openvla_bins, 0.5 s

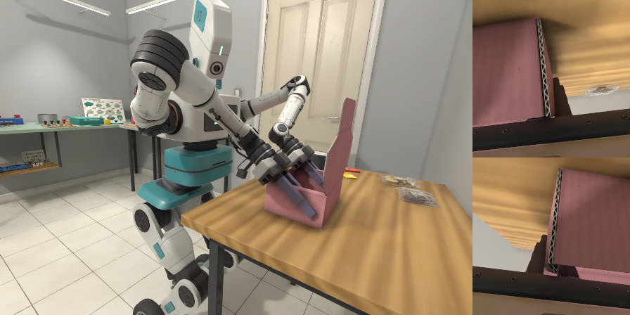R 189 130 554, 63 72 -28, 56 -17 81, 18. L 310 105 730, 61 74 -28, 57 -16 81, 9. Base. Camera 1090, 5 -97 -24

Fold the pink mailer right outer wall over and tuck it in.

127 134 129 129 128 127 15 128 128 128 128 128 128 17 128 128 128
